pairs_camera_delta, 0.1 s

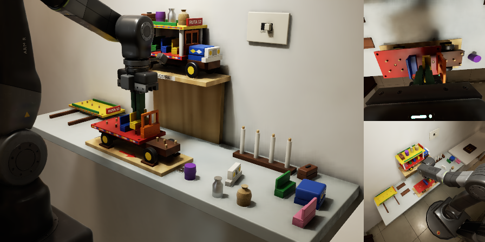R -119 -19 1015, -1 95 32, 75 21 -62, 5. Base. Camera 1222, 1 -95 -32

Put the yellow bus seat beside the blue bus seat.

position x=+0 y=+7 z=+3 rotation rx=+0.0 ry=+0.1 rz=-0.1 grip=-5 | base forward=+0 left=+0 turn_left=+0.0
